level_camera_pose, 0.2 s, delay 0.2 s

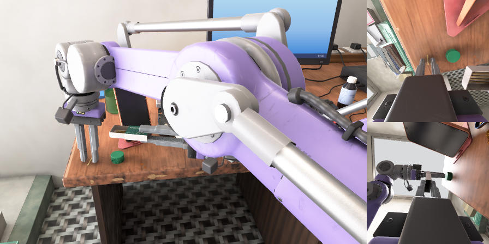R -80 352 567, -99 0 15, 0 100 0, 14. L -216 421 574, -5 100 0, 100 5 -7, 15. Camera 437, 1 49 87, 100 -1 0
R480588392401500515500600500014 L446605394495600500600505493015

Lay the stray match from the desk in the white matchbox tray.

R480588392401500515500600500012 L446606394495600500600505493009
